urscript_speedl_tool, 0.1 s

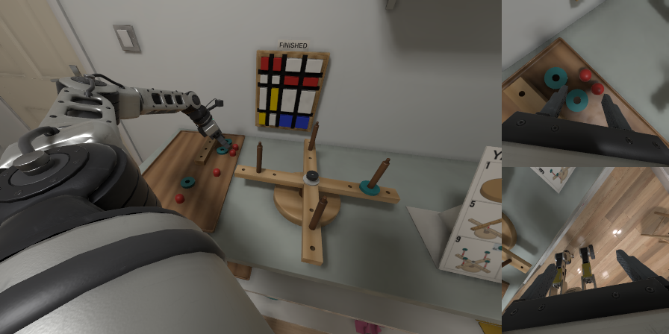R 361 206 -8, 0 100 0, 65 0 -76, 110. L -114 411 633, 45 87 21, 41 0 -91, 63. Base. Head 49 41. Camera 475, 0 66 75, 100 0 0

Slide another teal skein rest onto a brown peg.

speedl(in_tool([0.000, 0.000, 0.000, 0.00, 0.00, 0.00]), a=5) # right
rq_move(0) # right
speedl(in_tool([-0.036, -0.029, 0.027, -0.01, 0.01, -0.03]), a=5) # left
rq_move(108) # left
set_base([0.000, 0.000, 0.00])
set_head([0.00, 0.00])
